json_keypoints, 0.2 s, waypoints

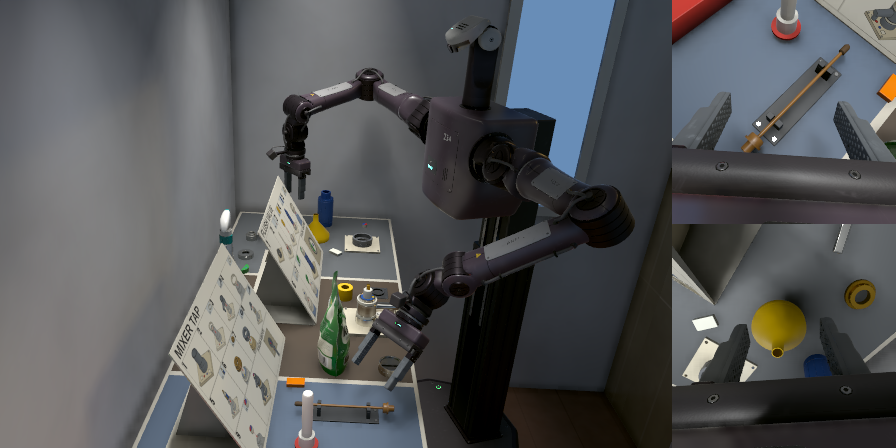R 427 -424 182, -1 0 -100, 40 -92 -1, 61. L 445 415 109, 66 26 -70, 37 -93 0, 90. Base. Camera 814 1282 860, -27 -87 -41, -96 28 4
{"right": {"points": [427.6, -424.8, 302.3, 410.4, -387.3, 182.5, 443.2, -461.7, 182.1]}, "left": {"points": [365.5, 382.9, 193.4, 465.2, 363.5, 109.0, 424.0, 466.0, 108.9]}, "base": [0.0, 0.0, 0.000]}

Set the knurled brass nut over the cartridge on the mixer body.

{"right": {"points": [437.3, -470.8, 279.8, 417.6, -435.5, 159.7, 456.7, -506.7, 159.9]}, "left": {"points": [365.5, 382.8, 193.3, 465.2, 363.3, 108.8, 424.0, 465.8, 108.8]}, "base": [-0.1, 0.2, 0.000]}
